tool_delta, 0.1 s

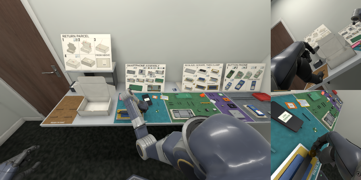R 56 605 454, 1 100 0, 98 -1 17, 0, tips 5 52 116, 24 57 125, 7 56 124, -10 43 56, -22 41 51. L -442 490 121, 11 57 81, -8 82 -57, 42, tips 15 -8 118, 15 -86 119, 7 -44 74, -10 -40 66, -21 -39 60. Base. Head -30 40. Camera 664, 0 64 76, 100 0 0

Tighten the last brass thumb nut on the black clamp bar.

R503495500501500499500t513518492i496482493m497483492r500500500l501499501 L500500500500500500501t500500500i500500500m500500500r500500500l500500500 E501500
